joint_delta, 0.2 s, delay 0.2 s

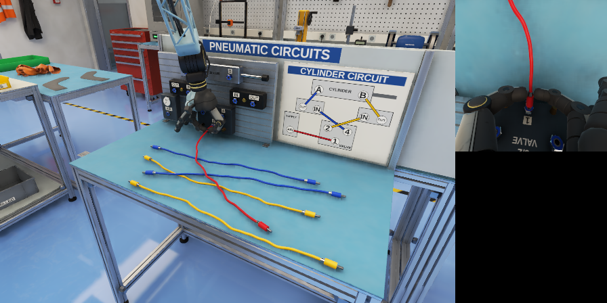R joints 23 66 18 85 -44 29 -64, 828 -164 835, 13 -10 -99, 7 99 -9, 10, tips 0 -19 158, 30 124 157, 0 14 160, -30 125 157. Torso joints 656. Base. Camera -16 -624 1268, 80 36 -48, 41 -91 -1

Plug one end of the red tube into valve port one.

R500500500500500500500490t500511493i500494505m500481489r500493506 B500500500
